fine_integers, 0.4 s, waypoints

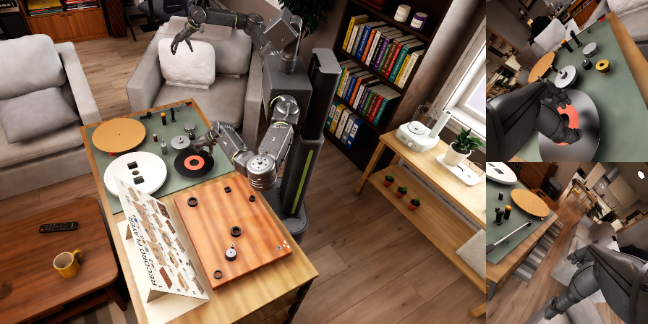R 522 -415 228, 0 0 -100, 94 34 0, 81, tips 13 -10 103, 18 89 104, 3 90 105, -11 90 102, -24 88 86. L 392 178 75, -1 1 -100, -86 51 1, 46, tips 12 -10 104, 20 -68 106, 6 -69 105, -9 -34 55, -18 -33 50. Base. Camera 326 1172 1067, -7 -68 -73, -100 4 6
52205,-41458,22847,-18032,-25712,-3,8060,1256,-1038,10328,1774,8901,10427,331,8963,10528,-1054,8991,10218,-2366,8784,8576,39170,17836,7504,15524,-27280,-223,4585,1243,-1012,10444,2020,-6825,10554,570,-6888,10544,-852,-3366,5523,-1816,-3316,4992,0,0,0

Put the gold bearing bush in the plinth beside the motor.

52213,-41568,22809,-18019,-25703,-26,8060,1252,-1034,10330,1776,8897,10428,330,8961,10529,-1056,8989,10218,-2367,8783,8577,39667,3111,6518,14803,-27694,-18,4653,1256,-957,10445,2018,-6842,10555,568,-6904,10547,-856,-3368,5519,-1743,-3342,4950,5,-2,-1
